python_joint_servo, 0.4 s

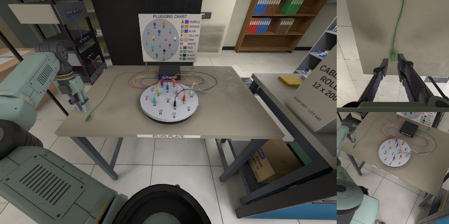R joints -66 103 86 64 80 105 7, 726 351 892, -10 1 -99, -9 -100 0, 24. Torso joints 570. Base. Camera 237 -10 1302, 70 -9 -71, -12 -99 0
arm.servo_j([-1.160, 1.802, 1.507, 1.115, 1.397, 1.832, 0.118])
arm.gripper.move(0.024)
torso.move(0.570)
base.move(0.000, 0.000, 0.000)

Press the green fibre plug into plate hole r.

arm.servo_j([-1.162, 1.786, 1.517, 1.127, 1.406, 1.813, 0.112])
